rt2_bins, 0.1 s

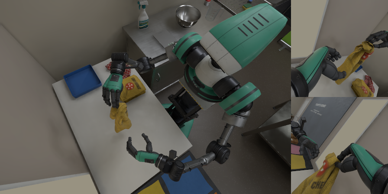R 574 -82 1318, 44 52 -74, 47 57 68, 0, tips 16 36 124, 21 50 126, 8 49 127, -13 47 122, -28 49 110. L 562 78 1214, -17 -90 -39, -96 24 -12, 52, tips 15 -14 124, 21 -80 125, 4 -80 125, -13 -81 122, -28 -83 109. Base. Camera 621 179 1916, -27 -34 -90, -84 54 5

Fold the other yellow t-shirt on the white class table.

0 127 128 128 127 129 135 254 128 128 128 128 128 128 128 128 128 128 128 128 128 128 128 127 129 130 128 129 127 117 128 128 128 128 128 128 128 128 128 128 128 128 128 128 128 128 128 128
